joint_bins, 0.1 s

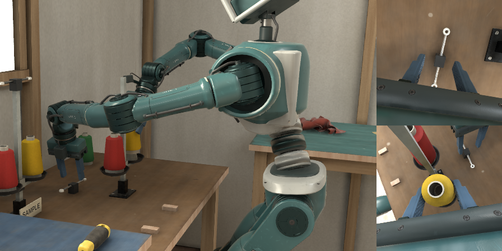R joints 105 32 -111 112 -84 38 2, 434 15 196, 15 56 -82, 97 -26 0, 54. L joints 73 22 -81 56 89 -76 -65, 582 122 59, -4 -26 -97, -99 11 1, 55. Torso joints 353. Base. Camera -166 1551 550, 25 -95 -20, -96 -27 4

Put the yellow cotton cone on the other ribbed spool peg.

126 127 127 127 126 126 129 102 128 128 128 128 128 128 128 127 128 128 128 128
